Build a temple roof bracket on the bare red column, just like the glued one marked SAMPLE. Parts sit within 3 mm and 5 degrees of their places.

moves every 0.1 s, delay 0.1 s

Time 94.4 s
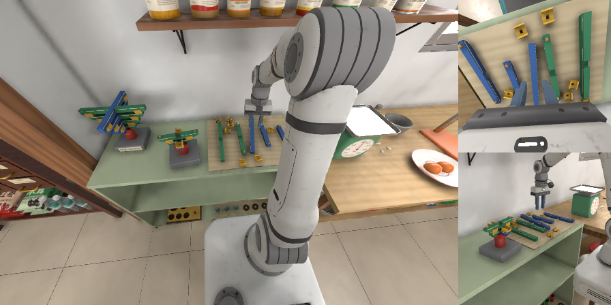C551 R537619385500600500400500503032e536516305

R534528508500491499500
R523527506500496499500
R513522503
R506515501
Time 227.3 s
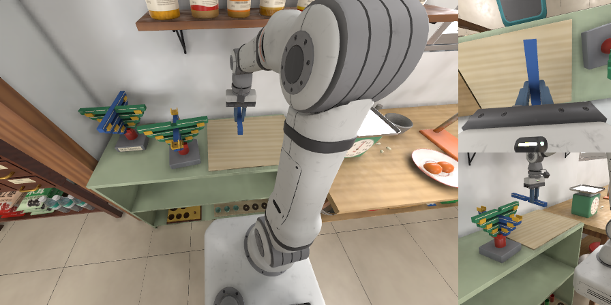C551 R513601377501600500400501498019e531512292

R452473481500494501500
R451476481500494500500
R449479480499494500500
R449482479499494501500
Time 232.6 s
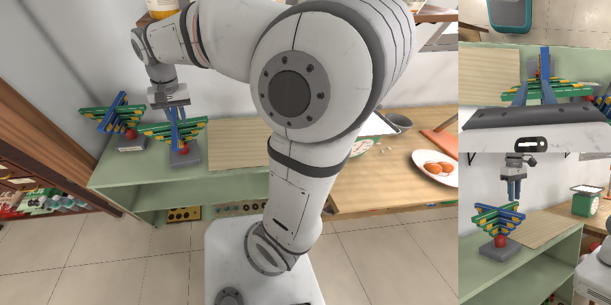C551 R463582350499600502403500476029e524510281

R541498490
R533503492
R521507495
R512508497
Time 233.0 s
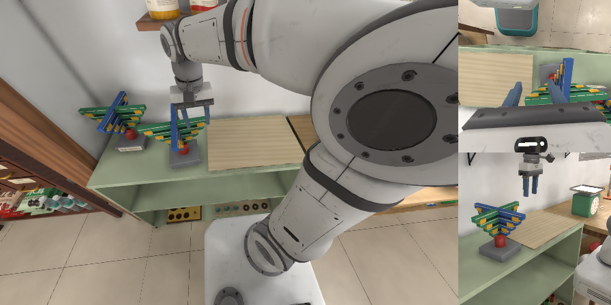C551 R480581346499600502403500476058e534508271

R505505498
hold
R500500500
hold
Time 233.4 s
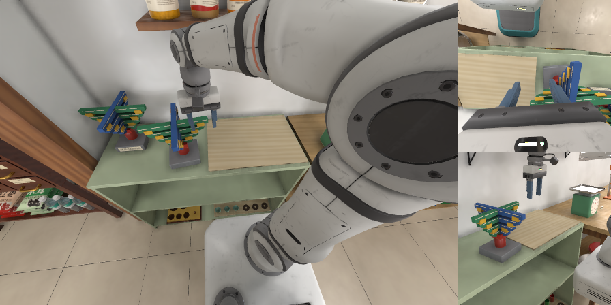C551 R483583345500600502403500476060e535508269

hold
hold
hold
hold
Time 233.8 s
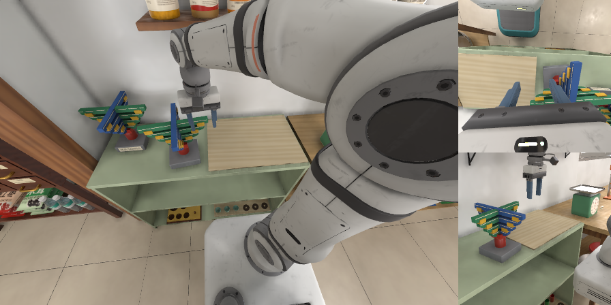C551 R483583345500600502403500476060e535508269

hold
hold
hold
hold
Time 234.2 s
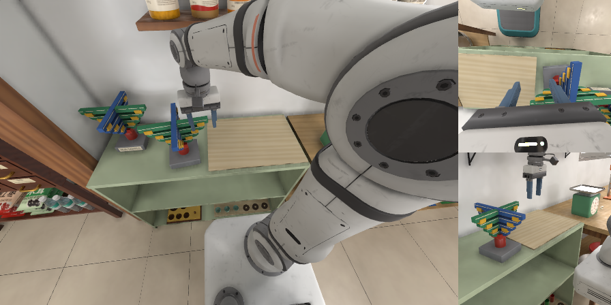C551 R483583345500600502403500476060e535508269

done
